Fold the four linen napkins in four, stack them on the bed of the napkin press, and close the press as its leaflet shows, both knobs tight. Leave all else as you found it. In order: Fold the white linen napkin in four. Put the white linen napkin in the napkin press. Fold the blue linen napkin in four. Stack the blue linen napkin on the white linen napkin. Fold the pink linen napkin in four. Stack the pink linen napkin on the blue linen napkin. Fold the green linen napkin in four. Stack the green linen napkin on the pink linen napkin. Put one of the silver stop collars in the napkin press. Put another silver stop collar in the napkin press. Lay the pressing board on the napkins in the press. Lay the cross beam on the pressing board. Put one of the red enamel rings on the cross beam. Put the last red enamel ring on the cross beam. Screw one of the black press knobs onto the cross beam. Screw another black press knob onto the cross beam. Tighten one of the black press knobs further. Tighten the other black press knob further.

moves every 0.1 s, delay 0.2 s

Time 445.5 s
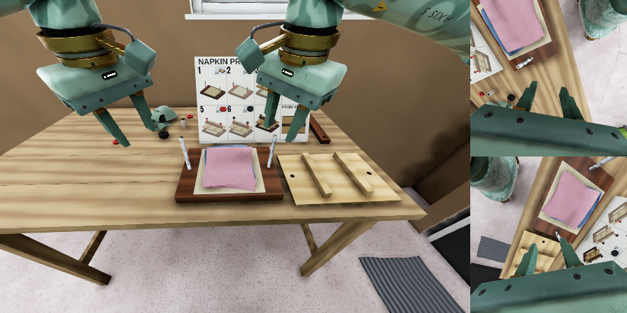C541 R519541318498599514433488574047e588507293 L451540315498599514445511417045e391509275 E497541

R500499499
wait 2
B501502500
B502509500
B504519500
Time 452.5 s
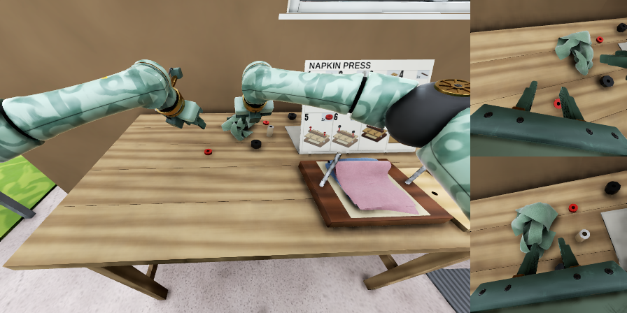C541 R511571384501578562600497503038e566526304 L467566370521575563594503465045e400534289 E497541

R500500501501501501500
hold
hold
R502499501500499500500
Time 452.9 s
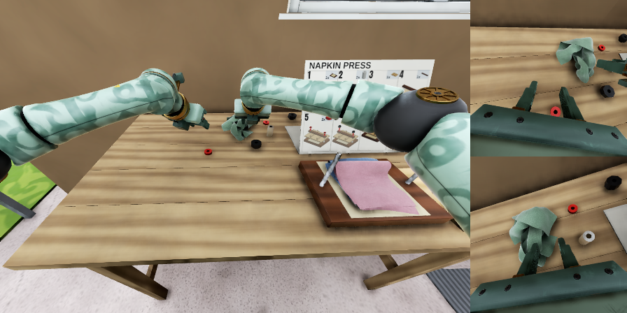C541 R511573386501577564600500498038e565527304 L468568372521573565595500469045e401535289 E497541

R504500503501498500503
R506503505501497500500 L500499500
R507504507501496500503
R506504508501496500500
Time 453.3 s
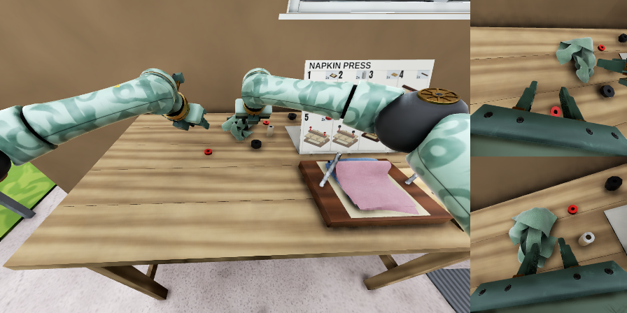C541 R512573388500576565600500500041e567528304 L468568372521573565595500469045e401535289 E497541

R505505508501496500500
R503505507501497500500
R501505507
R500506507
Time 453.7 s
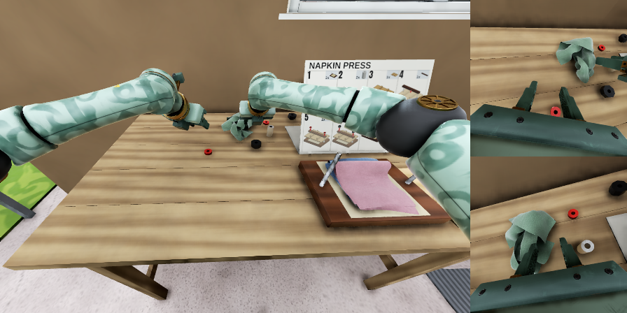C541 R514576391496576565600500506044e568531304 L468568372521573565595500469045e401535289 E497541

R499506508
R499506508 L500499499
R500507508
R499507508
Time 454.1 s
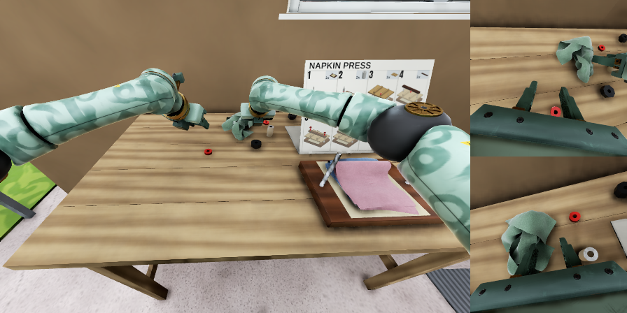C541 R514579395496576565600500506044e564534305 L468568372521573565595500469045e401535289 E497541

R499507508
R499506506
R500504504
R500501502
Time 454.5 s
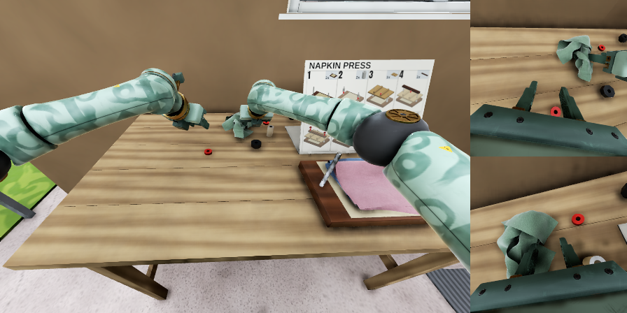C541 R514583399496576565600500506044e560537305 L467568372521573565595500469045e401535289 E497541

hold
hold
R500500500500499500495
R499500501500499500484
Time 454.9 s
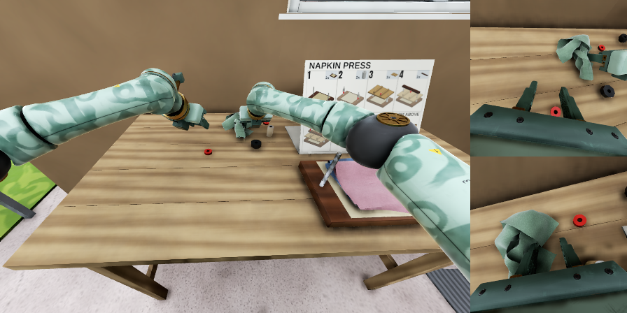C541 R514583400496576565600500506044e559537305 L467568372521573565595500469045e401535289 E497541

R499500501
R499500501501500500489
R499500500
hold
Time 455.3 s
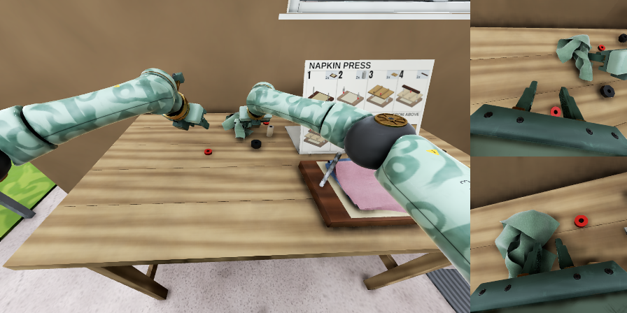C541 R514584400495576565600500507017e558538305 L467568372521573565595500469045e401535289 E497541

hold
R500499500500500500491
hold
hold
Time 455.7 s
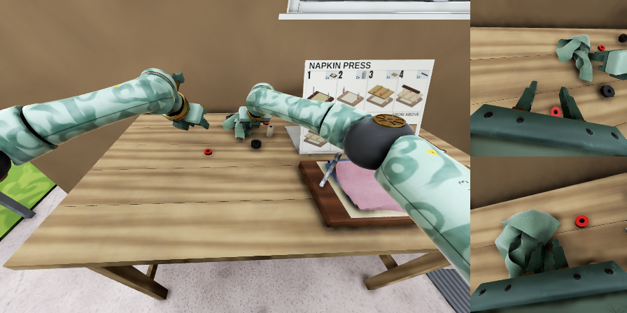C541 R513584401495575566600500507006e558538305 L467568372521573565595500469045e401535289 E497541

R500499499500500500494
hold
hold
hold
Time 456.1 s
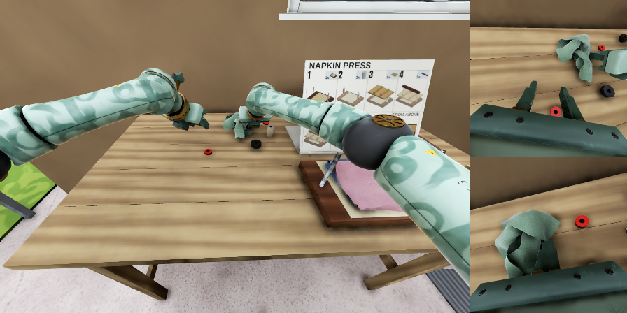C541 R513584401495575566600500507000e558538305 L467568372521573565595500469045e401535289 E497541

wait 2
Re499494500
Re497488500
R500499499e496486500
Re495486499
Re494486499
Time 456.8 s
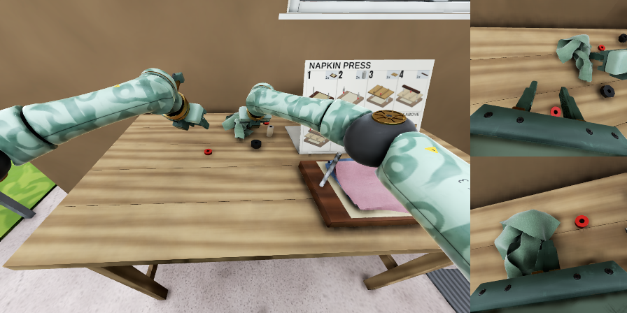C541 R513584401495575566600500507000e557534305 L467568372521573565595500469045e401535289 E497541

Re494487499
Re494488498
hold
R501498499e496495500
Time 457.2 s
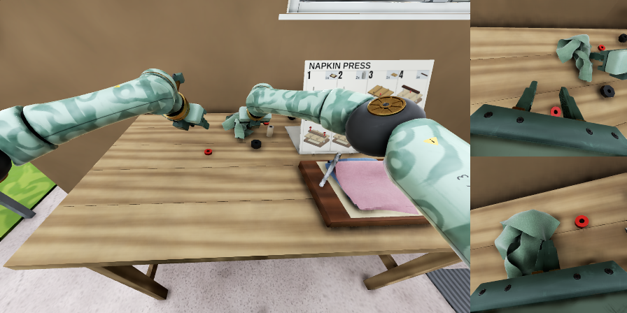C541 R513584401495575566600500507000e554528304 L468568372521573565595500469045e401535289 E497541

hold
hold
R500500499
R500500499500500500510
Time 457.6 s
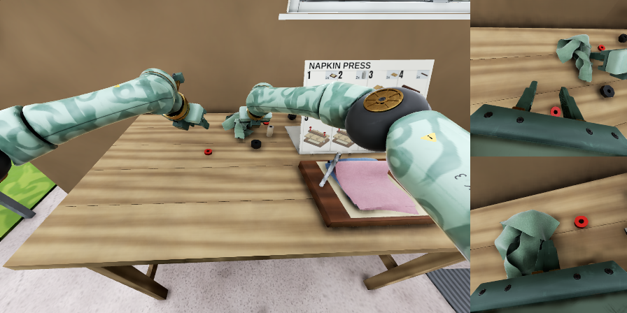C541 R513584401495575566600500508000e553527304 L467568373521573565595500469045e401535289 E497541

R501498499500501500509
R501494500500501500512
R501492500e503501500
R502492500500500500517e504502501
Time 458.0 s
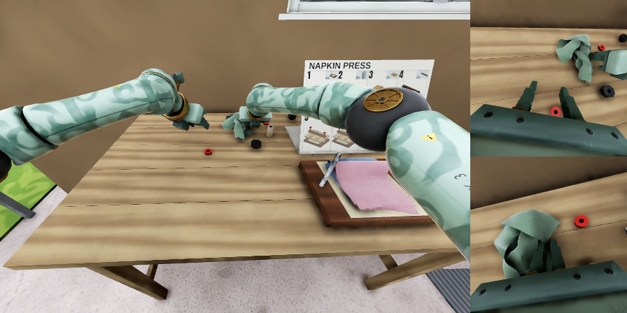C541 R513584401496575566600500507008e553527304 L467568372521573565595500469045e401535289 E497541

R502495502
R501497505500500500504
R500499506
R499501506
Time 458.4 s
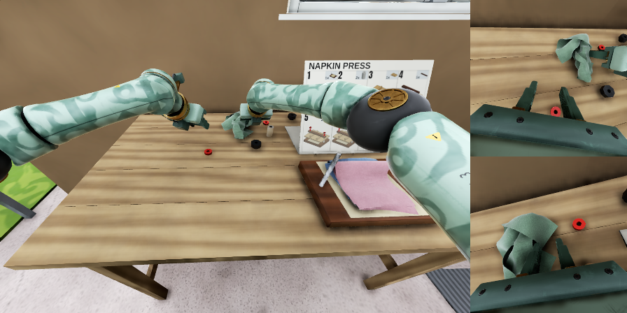C541 R514582401496575566600500507030e554527304 L467568373521573565595500469045e401535289 E497541

R499501504
R500500501
hold
hold
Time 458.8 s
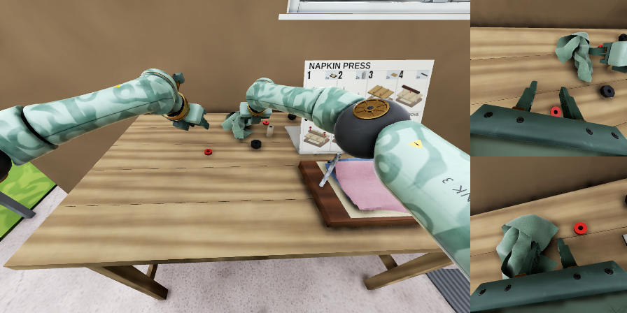C541 R514582404496576565600500507034e550531304 L467568373521573565595500469045e401535289 E497541

R500499499500500500504
R499499498
R499500497500500500506
R499501496
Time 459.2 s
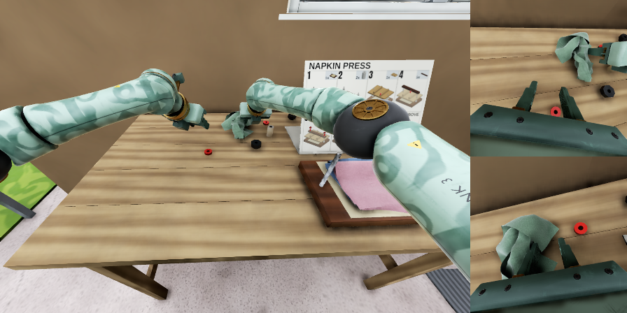C541 R514582404496576565600500507038e550531304 L467568373521573565595500469045e401535289 E497541

R498501496500500500503
R498502498
R499503500
R500505501
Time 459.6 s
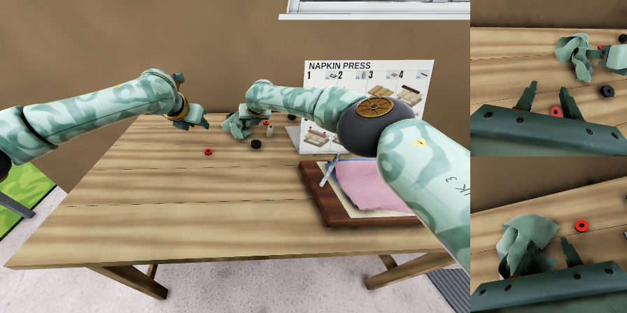C541 R513583403496576565600500507047e551530304 L467568373521573565595500469045e401535289 E497541

R500506501501500500503
R500505502
R501503502500500500500
R501502501
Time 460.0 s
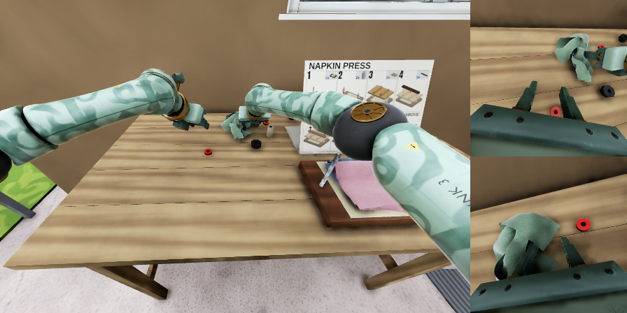C541 R513586404496575566600500507050e550533304 L467568373521573565595500469045e401535289 E497541

hold
hold
hold
R499498500500500500493
R499497501500500500480
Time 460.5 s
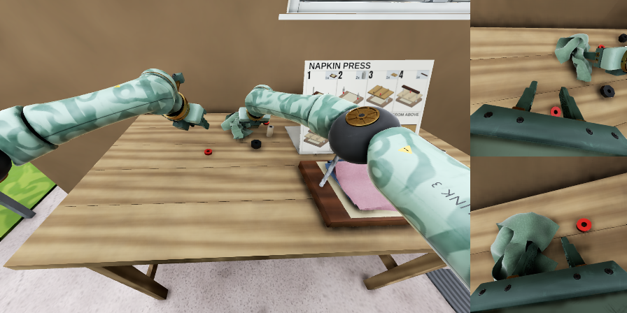C541 R513586404496575566600500507050e549534304 L467568373521573565595500469045e401535289 E497541

R498497501
R498497501500500500488
R498498501
R499498501501500500490
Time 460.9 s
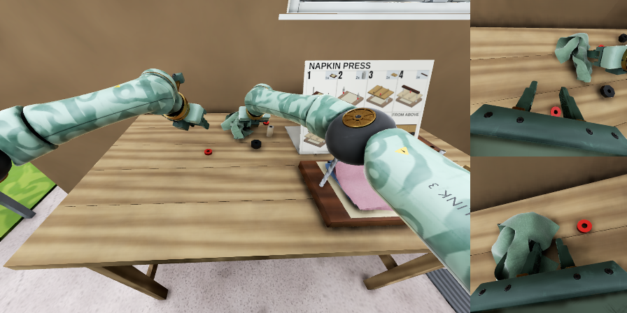C541 R513586405496576565600500507018e547535304 L467568373521573565595500469045e401535289 E497541

R499498501
R499498501500500500500
hold
hold
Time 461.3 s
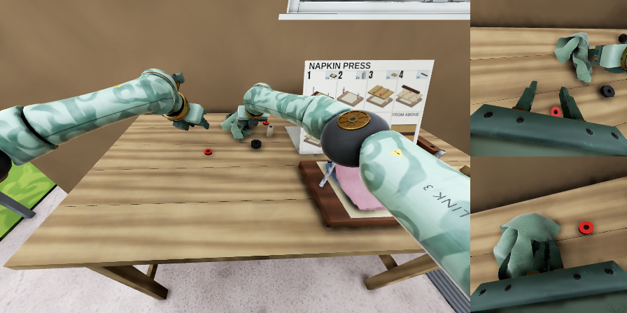C541 R512585405496575566600500507006e545536304 L467568373521573565595500469045e401535289 E497541

hold
R500499499500500500494
hold
hold
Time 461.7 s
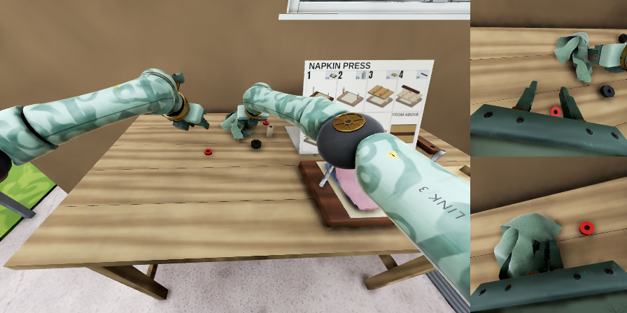C541 R512585405496575565600500507001e545536304 L467568373521573565595500469045e401535289 E497541

hold
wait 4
R502493496500500500510 L500499500
R504487492500500500517 L500500501
R505481487 L502500502
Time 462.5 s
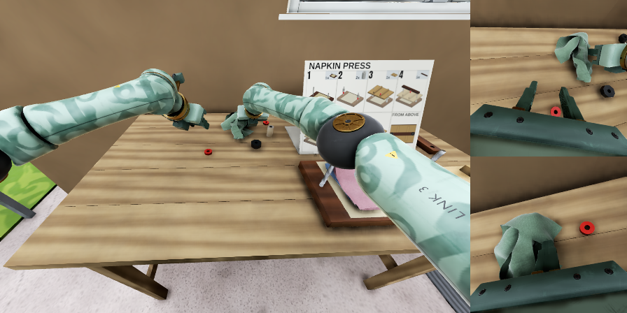C541 R512585405496576565600500507000e545536304 L467568373521573565595500469045e401535289 E497541

R506477482500499500507 L503500504
R507476480500497498500 L504501505501499500500
R507477479500495496505e523469493 L505501506
R506477479499493495500 L506502507500500500500
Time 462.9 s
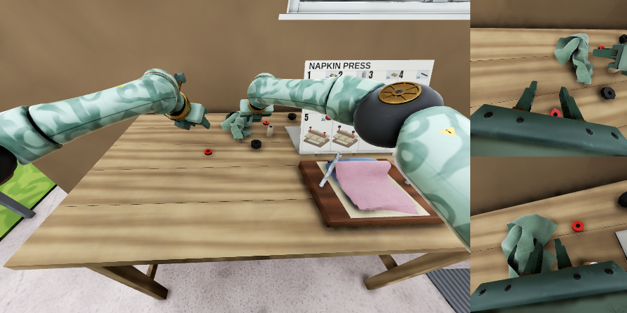C541 R515575398495575566600499509024e559522303 L468569375521573565595500469045e403536290 E497541

R507476478499492495506 L507503508500500500497
R506477478499491494500 L509503509
R505478477499491494505 L510503510
R505479476500491494500 L510503510
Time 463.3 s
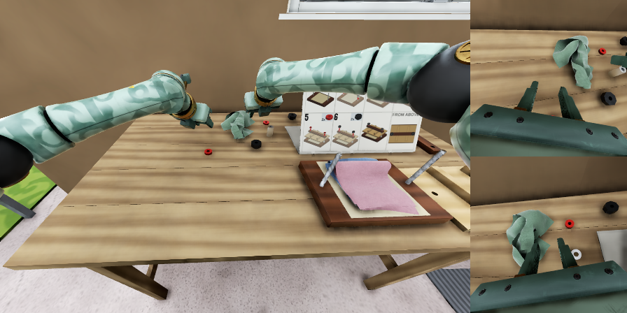C541 R517565389494576565597491520035e568510299 L472570379521573565595500469042e408536292 E497541

R505481475500491494503 L509503509
R503482475499489494500e517483487 L509503508
R502482475499487495504 L509504507
R502483474500487495500 L508504507
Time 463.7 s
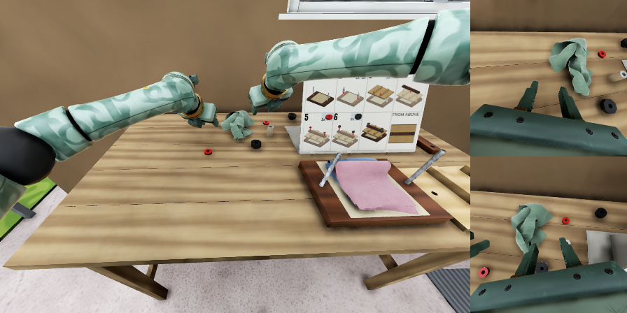C541 R520557378491576564592482534043e577502294 L476572383521573565595500469042e414538295 E497541

R502484473500487495503 L508504507
R502485472500486495500 L508505506
R502486471500486495503 L508505506
R501486471500486495500 L509505506
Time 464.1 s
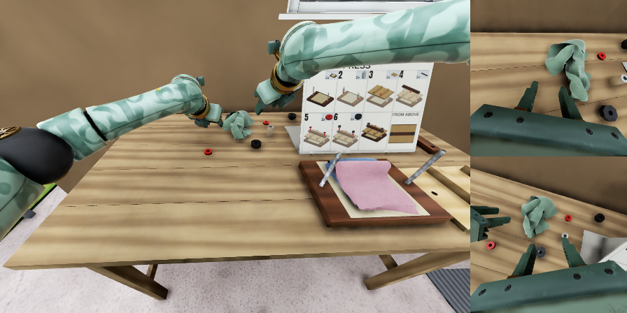C541 R521550367484577562582475552050e586498288 L480574386521573565595500469042e420539296 E497541

R501488472499487495500 L508504506
R500490476499489496500 L506503505
R500493483500492497500 L504502503
R499496491e503496495 L502501501
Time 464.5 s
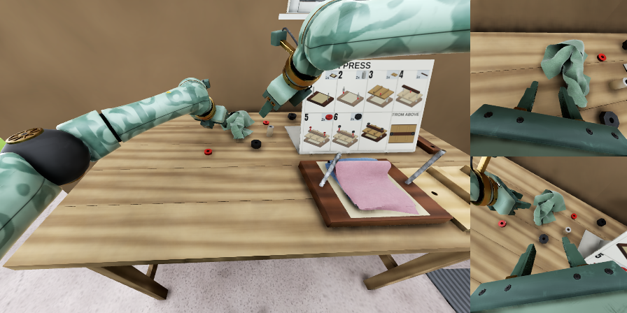C541 R521545356479578559570470565053e593497284 L483576389521573565595500469042e424540297 E497541

R499499497500498500503
hold
hold
hold
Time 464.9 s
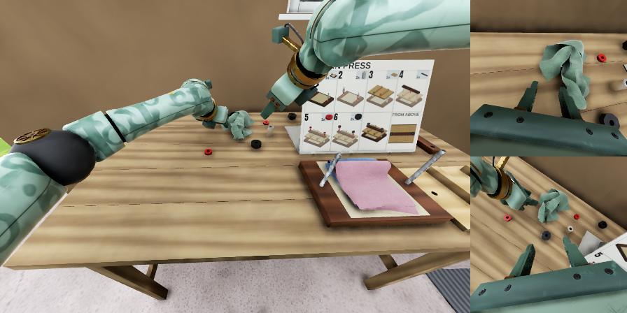C541 R521544353477578557565469569056e595496281 L484577390521573565595500469042e426541298 E497541

R500499499
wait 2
B501499500
B504498500
L500500500 B508496500
B511494500
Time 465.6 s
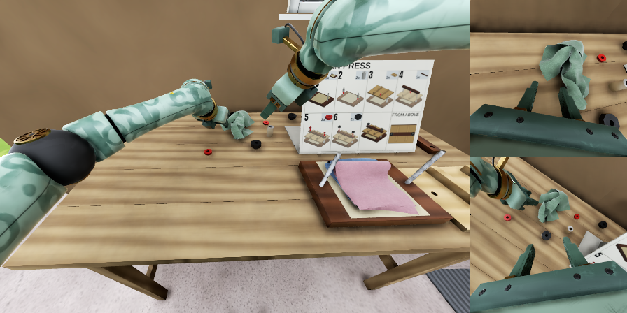C541 R521544353477578557565469569056e595496282 L484577390521573565595500469042e426541298 E497541

B512493500
B511494500
B508496500
hold
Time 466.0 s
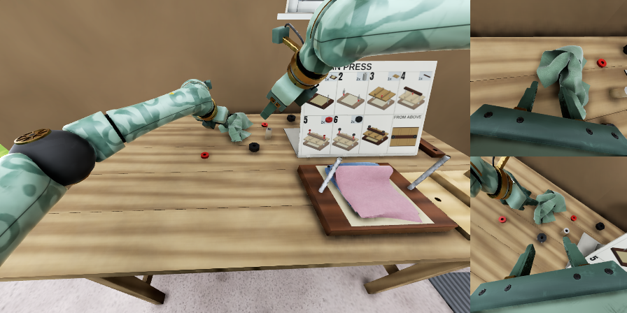C541 R521544353476579557565469569056e595496281 L483577390521573565595500469042e426541297 E497541

hold
R500498498
hold
hold
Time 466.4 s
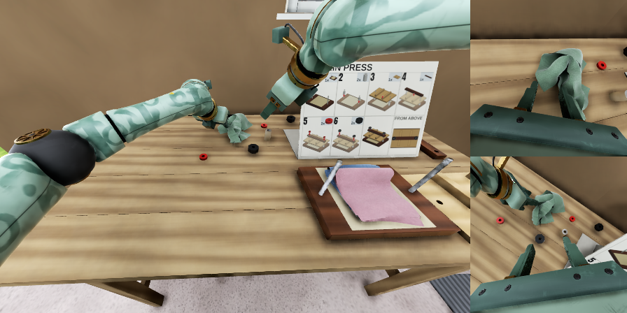C541 R521544353477578557565469569056e595496282 L484577390521573565595500469042e426541298 E497541

L501500503500501500496
L501500506500501500492
L502502509500502500500
L503504511500502500496
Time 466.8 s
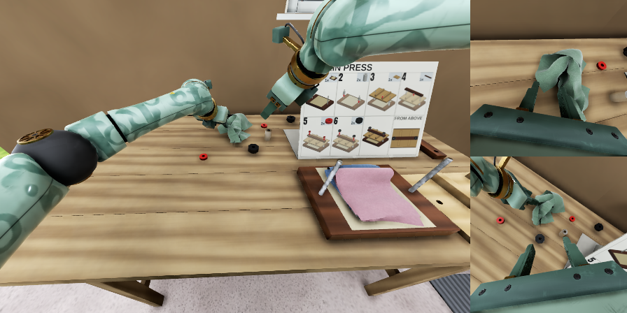C541 R521544353477578557565469569056e595496281 L484577391521573565595500468034e428541298 E497541

L503505510500502500500
L502505509501502500500
L502506506501502500500
L502507504
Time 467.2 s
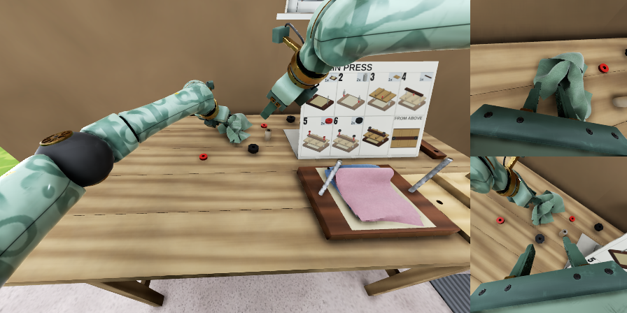C541 R521544353477578557565469569056e595496281 L485580395523573564594500466030e433542298 E497541

L501509503
L501510502
L500509502500500500500
L500507501
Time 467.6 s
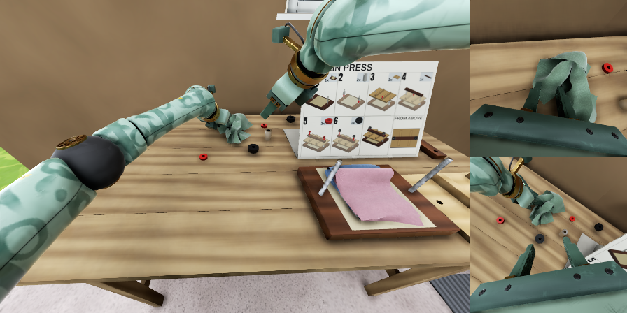C541 R521544353477578557565469569056e595496281 L485584397524573564593500464030e438545298 E497541

L501504499
L500500499500500500497
hold
L500499499
